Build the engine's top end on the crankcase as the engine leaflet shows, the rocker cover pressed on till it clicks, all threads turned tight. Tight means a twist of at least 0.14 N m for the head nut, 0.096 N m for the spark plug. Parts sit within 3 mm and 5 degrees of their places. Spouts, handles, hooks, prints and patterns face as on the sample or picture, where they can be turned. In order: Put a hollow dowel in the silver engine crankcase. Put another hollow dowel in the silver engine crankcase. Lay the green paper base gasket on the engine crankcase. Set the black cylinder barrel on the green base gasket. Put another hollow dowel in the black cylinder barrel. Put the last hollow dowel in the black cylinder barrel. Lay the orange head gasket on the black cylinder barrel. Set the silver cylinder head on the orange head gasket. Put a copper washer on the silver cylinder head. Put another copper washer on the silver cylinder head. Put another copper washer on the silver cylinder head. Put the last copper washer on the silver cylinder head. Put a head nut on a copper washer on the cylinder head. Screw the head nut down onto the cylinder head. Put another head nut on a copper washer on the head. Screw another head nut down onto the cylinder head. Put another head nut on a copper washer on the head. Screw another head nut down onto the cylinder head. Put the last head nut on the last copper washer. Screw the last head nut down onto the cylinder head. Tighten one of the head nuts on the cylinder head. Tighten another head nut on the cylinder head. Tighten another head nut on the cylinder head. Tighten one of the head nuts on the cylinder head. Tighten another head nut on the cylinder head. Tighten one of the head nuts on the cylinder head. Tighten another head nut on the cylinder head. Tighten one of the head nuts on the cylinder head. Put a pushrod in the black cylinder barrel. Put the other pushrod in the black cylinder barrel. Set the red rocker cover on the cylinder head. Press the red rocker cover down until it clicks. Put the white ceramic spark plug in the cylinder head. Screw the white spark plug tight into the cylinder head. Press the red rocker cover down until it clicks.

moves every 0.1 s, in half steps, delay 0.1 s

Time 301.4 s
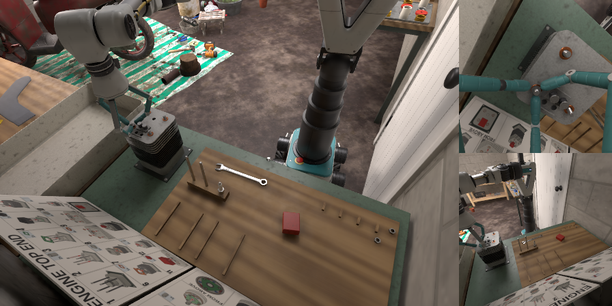C551 R420628375500600500595500468018t500485668i514508668m487508667e441567465

R504496497499376502500t500503500i497498500m502499501
R503496499499408502500t500505499i495497499m504498500
R502496501499452502500t500505500m504497500
R504496502500516500500t500504500i496498500m505498500e499494497
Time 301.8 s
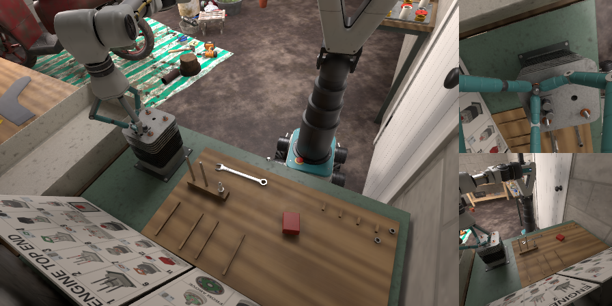C551 R420628375500600500595500530012t500488667i511506668m489506668e441567464

R503496504500574500500t500502499i497498498m503498498
R503496504500612500500t500506495i492495494m508495494
R503498504500630500500t500510492i486493490m513492490
R503498504500632500500i485493490m514492490
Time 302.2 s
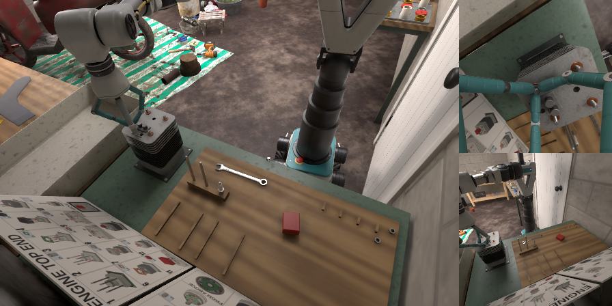C551 R420628375500600500600500493007t500492665i509505667m490505667e441566464

R503498504500624500500t500506496i490494493m511494493
R503498504500592500500t500502499i496498498m504498498
R501496503500550500500t500499500i501500500m500500501
R501496503500484500500t500498500m499501500
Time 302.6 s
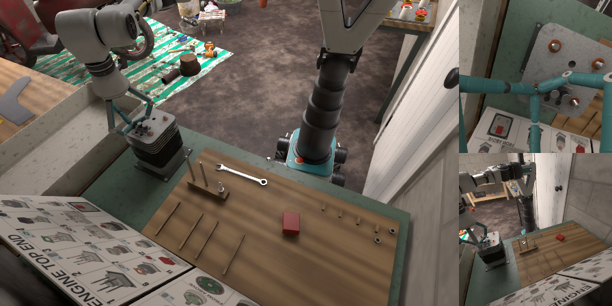C551 R420628375500600500577500436007t500493665i509505666m490505667e441567464

R502498501500426500500t500497500i502501500m498501500
R503498499500386500500t500497500i503501500m497501500
R503498499498370499500t500497500i503502500m497501500e499496497
R503496499498370499500t500498501i502501500m499501500
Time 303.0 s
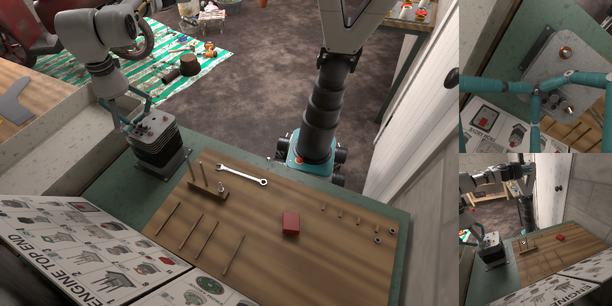C551 R420628375500600500595500469013t500489665i512506667m487507667e441567464

R503496499500378500500t500500503i498499501m503499500
R504498500500408500500t500502503i496498501m504498500
R503498499500450500500t500503502m504498501
R504496502500516500500t500500501i499500500m501500500
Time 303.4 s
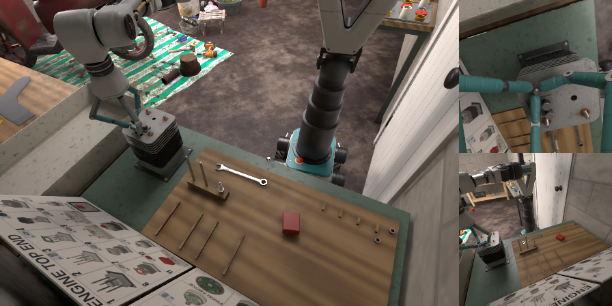C551 R420628375500600500595499530011t500489668i510506668m489506667e441567464

R503496504500574500500t500503497i496498497m505498497
R503498504500612500500
R503498504500628500500t500504497i495497497m505497497
R503498504500632500500t500503499i494497497m506497497
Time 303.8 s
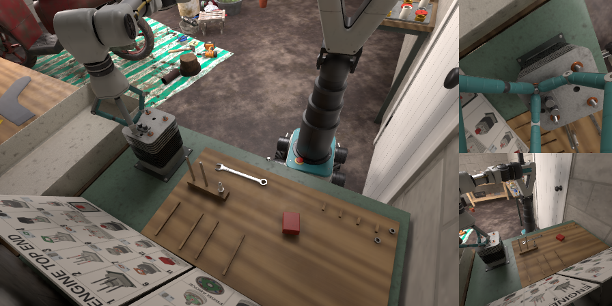C551 R420628375501600500600499493008t500492665i510505667m490506667e441567464

R503498504500624500500m506497497e500496504
R503498504500592500500t500500501i496498498m504498498
R503498504500550500500t500495502i501500500m500500499
R501498503500484500500t500492502i504502500m497502500
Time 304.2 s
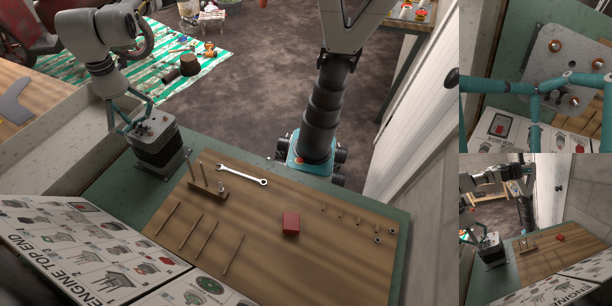C551 R420628375500600500577500436008t500492665i509506667m490506667e441567465

R502498501500426500500t500492502
R502496501500388500500i503502501m497502501
R504496497500370500500m499501501
R504496497499368502500
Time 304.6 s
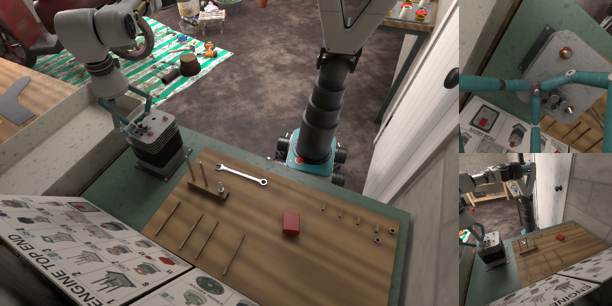C551 R420628375500600500595500468019t500484667i513508667m487508667e441567465

R503498499499378502500t500501500
R503498499500412500500
hold
R504496502500480500500
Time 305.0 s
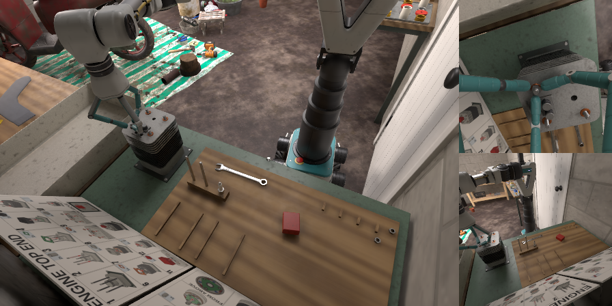C551 R420628375500600500596500529018t500485667i513508668m486508668e441567464

R504496502
hold
hold
R503498499500496500500t500505500i496497500m504497500
R502498501500500500500
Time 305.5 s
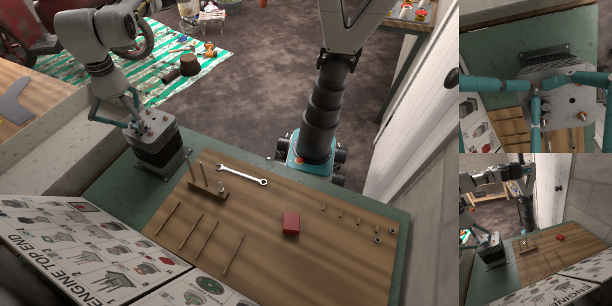C551 R420628375500600500594500534018t500485667i513508668m486508668e441567464

R504496502500536500500t500505500i495497500m505497500
R503496504500580500500t500500499i498500499m502499499e500496504
R503496504500614500500t500504496i493497495m507496495
R503498504500630500500t500509493i488494491m512493491
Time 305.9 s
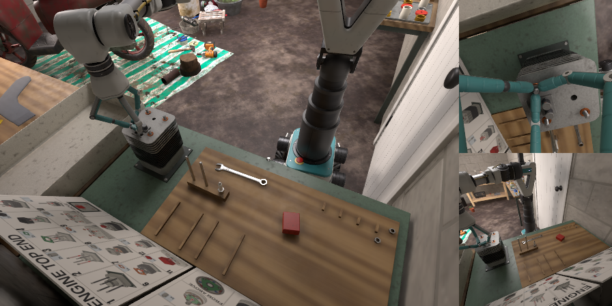C551 R420628375500600500598500519010t500490667i510505668m490506668e441567464

R503498504500632500500t500511493i486492490m515491490
R503496504500624500500t500507496i490494493m511494493
R503496504500592500500t500502500i497497499m504499499
R503496504500550500500t500499501i501499501m499501501
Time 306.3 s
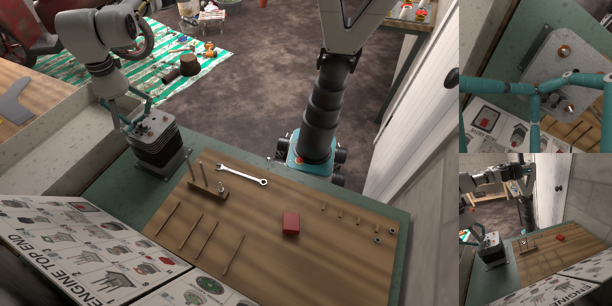C551 R420628375500600500587500450007t500493664i509506666m490505667e441567465

R501496503500484500500t500498501i502500501
R502498501500426500500t500497500i503501500m497501500
R503498499500386500500t500496500i503502500m497502500
R503498499500370500500e500496496
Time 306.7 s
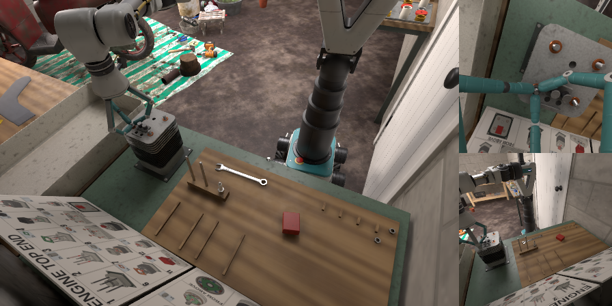C551 R420628375500600500584500445010t500491665i511506667m489506668e441567465

R503496499499368502500t500498501m499501500
R503496499499378502500t500500503i498499500m503499500
R504498500500408500500t500502502i496498500m505498500
R503498499500452500500t500503501i496498500m504498500
